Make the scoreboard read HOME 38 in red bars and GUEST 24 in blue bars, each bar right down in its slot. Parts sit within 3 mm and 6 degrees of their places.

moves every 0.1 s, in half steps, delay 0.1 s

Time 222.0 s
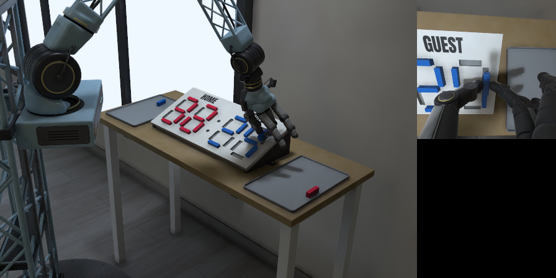C525 R544678648524595518568497426010t500482676i530610667m500515678r470611667e461517637

hold
hold
hold
hold
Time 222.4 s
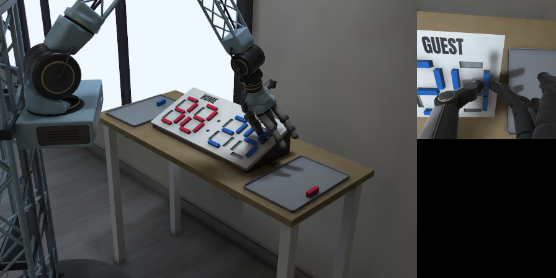C525 R545679648524595518568497426010t500482676i530610667m500515678r470611667e462518637

R503504500
R503510500500498500500
R504512501
R503510503
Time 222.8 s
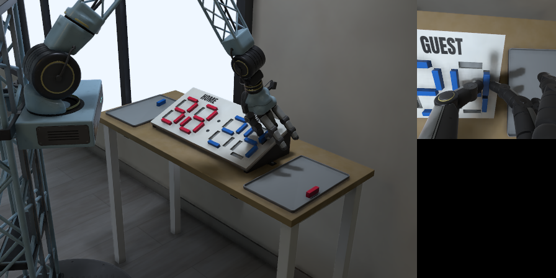C525 R545681648524595519568497427010t500482676i530610667m500515678r470611667e463519637

R503506503501500499500
R503504503503500497500
R501504501507500493500e510496467
R499504499510500490500e515492445
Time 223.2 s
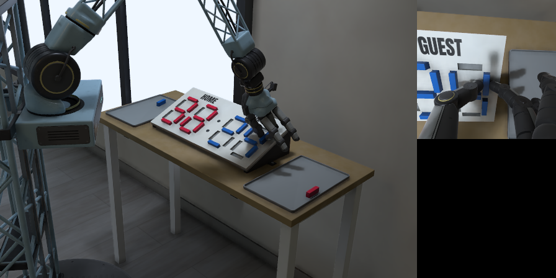C525 R546682649526594521568497427010t500482676i530610667m500515678r470611667e465519634

R497504497508500491500
hold
R500502500501500499500
hold
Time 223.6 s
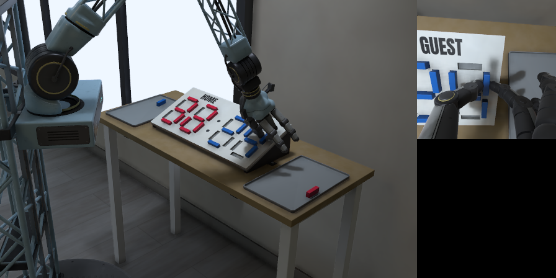C525 R545682649530592524568497427010t500482676i530610667m500515678r470611667e467518626

hold
Rm500495498r500499501
R501500501t500501499m500498499
Rt500499500m500499500r500501500
Rm500501500r500500499
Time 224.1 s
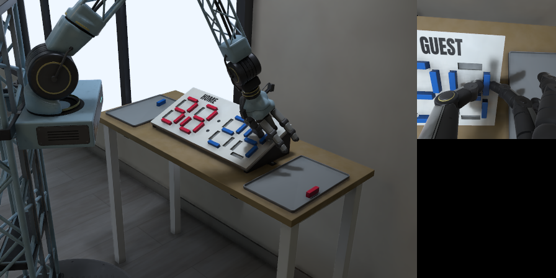C525 R545682649530592524568497427011t500482676i530610667m500516678r470611668e467518626

Rt500499500
Rt500499500m500501500
R500498500t500497500m500501499
R499496499t500493500i500502499m500506499r500503499
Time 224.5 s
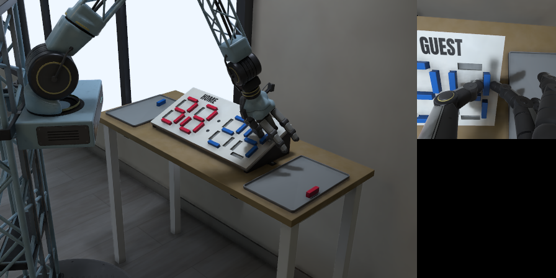C525 R546682649530592524568497427013t500481675i530610667m500518679r470611667e467518626

R499494499t500490500i500508495m500509499r500506496
R497488494i500510493m500509500r500508495
R497480489i500510493r500509493
R503474472i500507494r500508494
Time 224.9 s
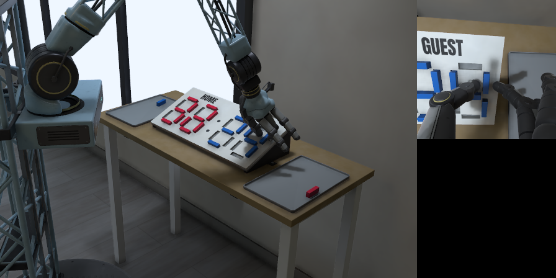C525 R545680648530592524568497427030t500472676i530618662m500526678r470618663e465516626

R512472450497500500500r500505496
R526480430493500504500e495502523
R539492418486500509500r500501499e506518542
R549504416482500510500i500501499e522534546
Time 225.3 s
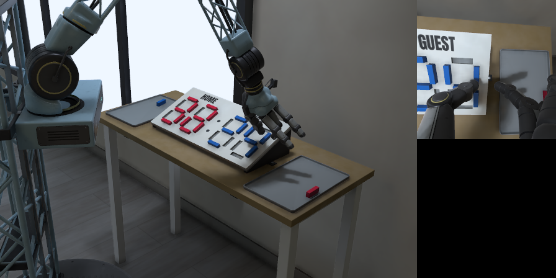C525 R548676639529593523568496427033t500471676i530624658m500527678r470624658e463515626

R553512412482500510500e533544541
R553516412482500510500
R554522416480498511500
R554524419480498512500
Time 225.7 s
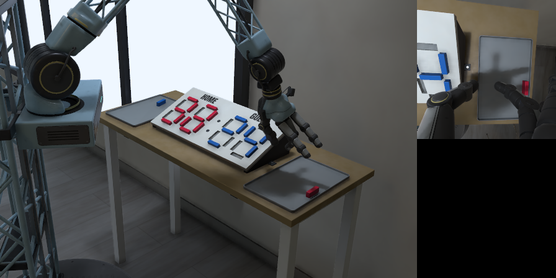C525 R559678619521597510569492428033t500471676i530624657m500527678r470624657e472526636

R554528419482500510500
R553532420480500509500
R552534422482498510500
R546536430485498507500
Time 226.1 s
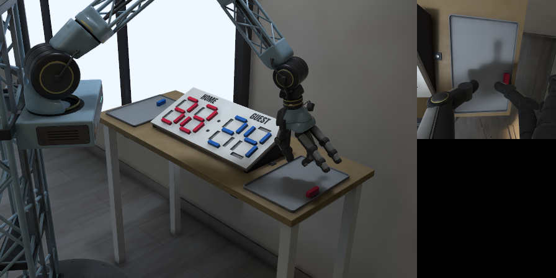C525 R570684602513599497570489430033t500471676i530624657m500527678r470625657e483540639

R539536440489500506500e542564502
R526534459
R518528476497500500500
R507518487
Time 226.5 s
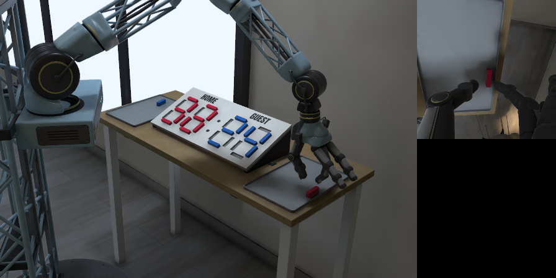C525 R577691592509599491571488431033t500471676i530624657m500527678r470625657e490551637

R503510494499500499500
hold
hold
hold
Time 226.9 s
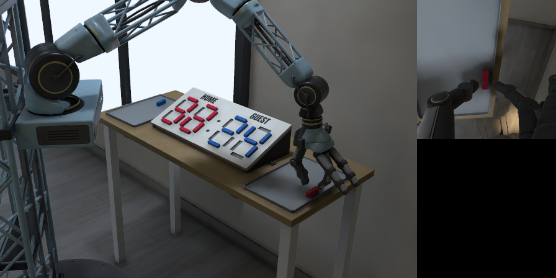C525 R578693590509599490571487431033t500471676i530624657m500527678r470625657e491552637

hold
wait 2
R500514500503502503500t500503500m500497500
R500526500507502507500t500504500m500496500
R501530499t500504500m500496500
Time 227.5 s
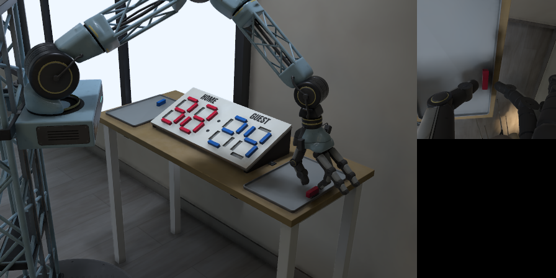C525 R578695591508599492571488430031t500472676i530624657m500526678r470625657e492554636

R503520500503500503500t500504500m500496500
R499510501t500504500m500496500
R500506500t500504500m500496500
Rt500504500m500496500
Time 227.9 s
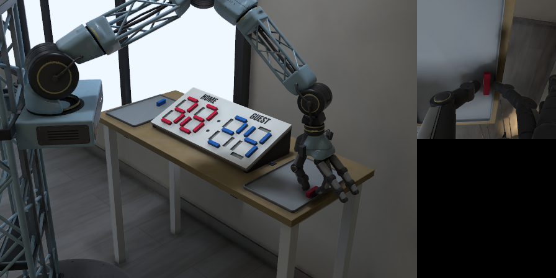C525 R578698591506600493571491430022t500477676i530624657m500522678r470625657e494556635

Rt500504500m500496500
Rt500504500m500496500
Rt500504500m500496500
Rt500504500m500496500
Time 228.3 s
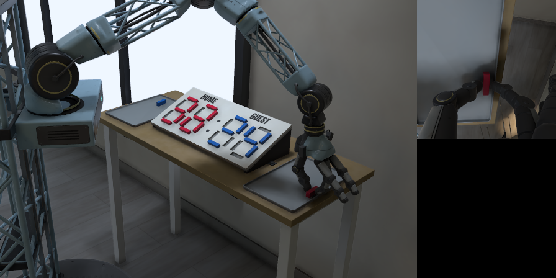C525 R578699591506600493571491430014t500480675i530624657m500518678r470625657e494556635

Rt500499500m500501500
Rt500502499i500497503m500496498r500497502
Ri500494505r500494505
R500496500i500493506r500493506
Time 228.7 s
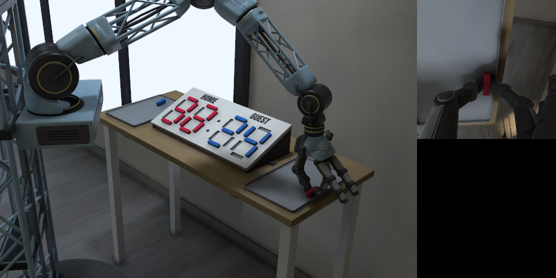C525 R578699591506600494571491430011t500482675i530622659m500516677r470622659e494556635

R499488501i500492506m500496499r500493505
R494476506i500492506r500492506
R485462519
R472450534i500496503r500496503
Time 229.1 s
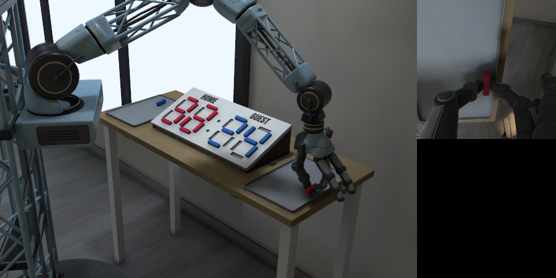C525 R577695592506600494571491430011t500482675i530613666m500516677r470613666e492552636

R457446556503500500500
R441450571504502499500e441438540
R433458580506502497500e434436542
R430464586506500497500
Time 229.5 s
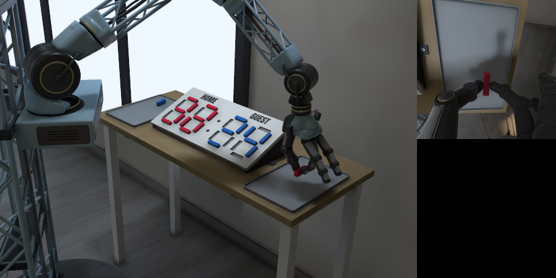C525 R566685605508600496570492429011t500482675i530611667m500516677r470611667e480540643

R430470586506500497500
R429474587506500497500
R427478588507500496500
R427480588507500496500
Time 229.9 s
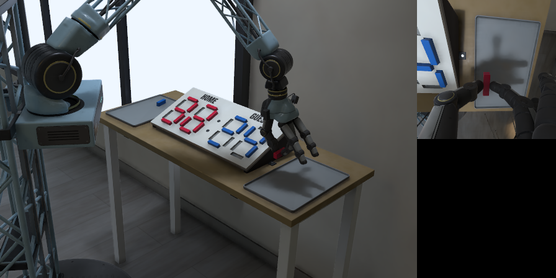C525 R551679623511599500570492429011t500482675i530611667m500516677r470611667e466528648

R429482587506502497500e434458528
R429484587506502497500e434464527
R427486588506500497500e435466523
R429486587507500496500e437466516
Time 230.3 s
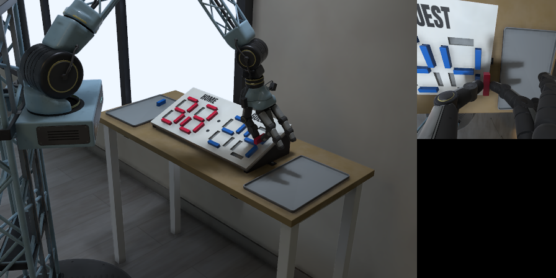C525 R538676639514599503569492428011t500482675i530611667m500516677r470611667e456521652

R429488590507500496500
R427492591507500496500
R427492588506500497500
R427492588507500499500
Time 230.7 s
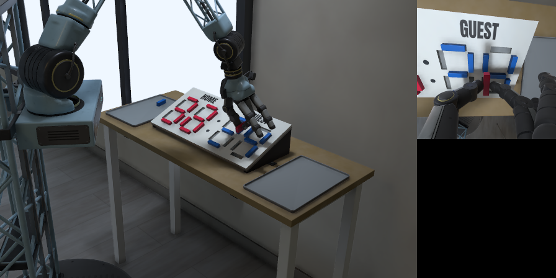C525 R522673659518598508568493427011t500482675i530611667m500516677r470611667e440513656

R427494591508500497500
R429496590507500496500
R429496590507500496500
R429498593507500496500e444492523
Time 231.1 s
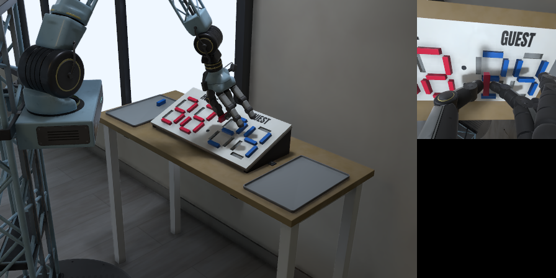C525 R509673675520597512568495427011t500482675i530611667m500516677r470611667e432510657

R430500591507502496500e445496527
R430504591507500496500e451500527
R434510593506500497500e455504529
R439516591506500497500e459512536
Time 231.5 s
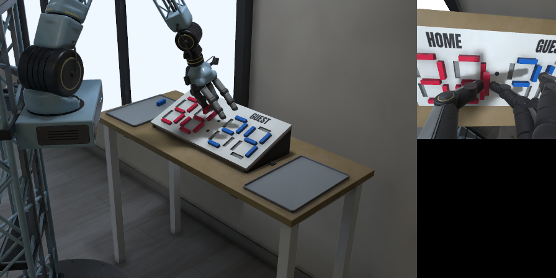C525 R493673696524596516568496426011t500482675i530611667m500516677r470611667e418509664

R451520578e471516536
R468522558e485518533
R486522534e502516521
R497516517e511510508
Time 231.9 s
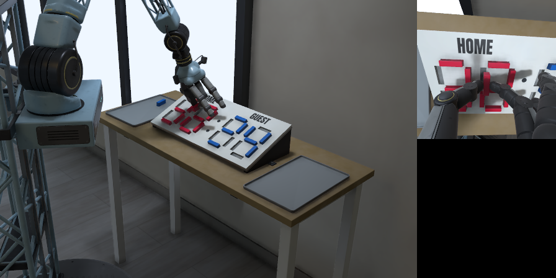C525 R486678709525595517567496426011t500482675i530611667m500516677r470611667e414513672

R501508504e511504500
R503502500e508500497
Re506498497
hold
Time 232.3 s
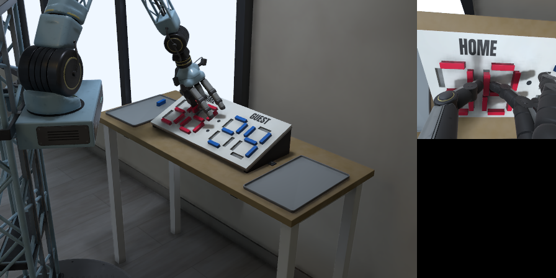C525 R486679710525595518567496426011t500482675i530611667m500516677r470611667e415514672

hold
hold
R501504501
R504510501499500501500
R504512501
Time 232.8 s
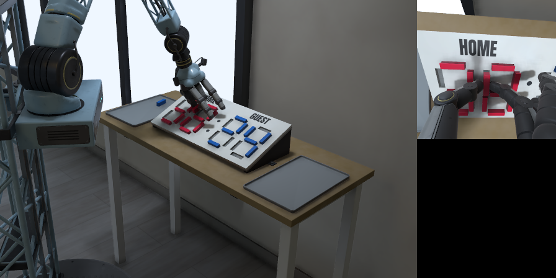C525 R487680710525595518567496426011t500482675i530611667m500516677r470611667e416515673

R503510503
R503504503501500499500
R504502501
R503502500503500497500
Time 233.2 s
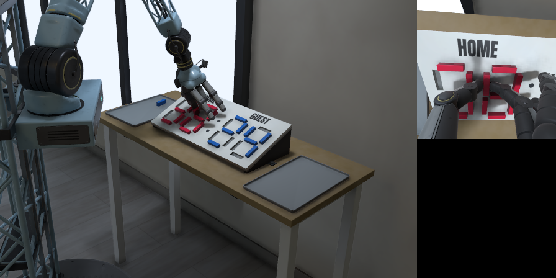C525 R487681711525595518567496426011t500482675i530611667m500516677r470611667e417515673

R500502500504500496500
R500500500504500496500
R501500499504500496500
R497506497
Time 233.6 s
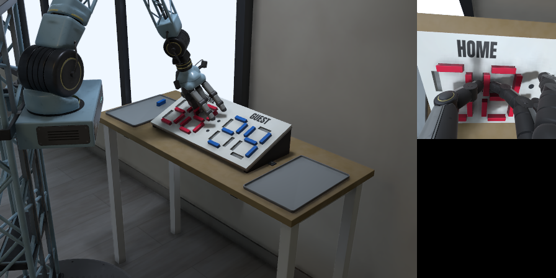C525 R487682711528594520567496426010t500482675i530611667m500516677r470611667e425513667

R500508494503500497500
R500506497503500497500
R501502501504500496500e558498453
R501500501e541500467
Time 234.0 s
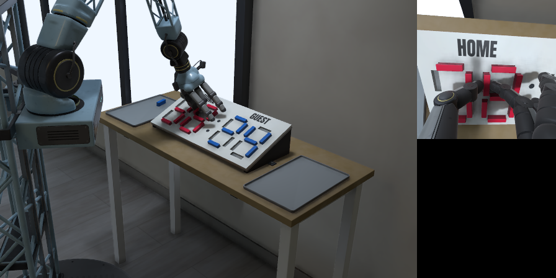C525 R487682710530593522567496426010t500482675i530611667m500516678r470611667e436512658

Re521500484
R501500501
hold
Ri500499500m500497500
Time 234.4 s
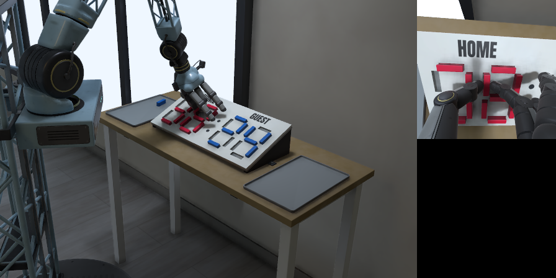C525 R487682710530593523567496426010t500482675i530611667m500516678r470611667e438512656

Rt500501500m500499500
R500498500t500499500i500501500m500500499
Ri500501500m500500499
Rt500499500m500501500
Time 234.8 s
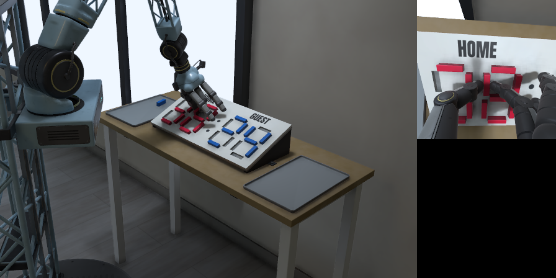C525 R487682711530593523567496426012t500481675i530612667m500517677r470611667e438512656

Rt500499500m500501500
R501500499t500497500m500503500
R501498496t500493500i500503497m500506500r500503498
R504494493t500491500i500508494m500508500r500508494
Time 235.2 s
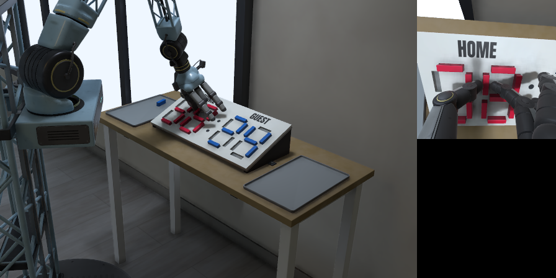C525 R487682710530593523567496426018t500479675i530611667m500520678r470612667e438512656

R499488493i500511492r500510492
R493480496i500510493m500504500r500509493
R489480500i500506495r500506495
R489484506t500498500r500504497
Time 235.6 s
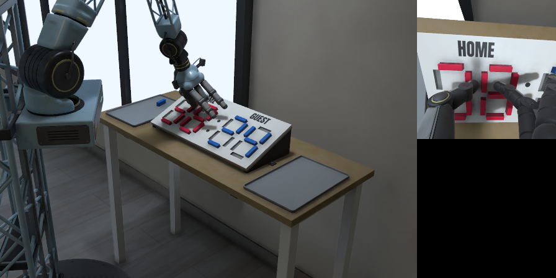C525 R487678710530593523567496426031t500472675i530622659m500526678r470622659e433510656

R490492507i500503497
R490494510m500501500
R489494509
R489490509e421504549
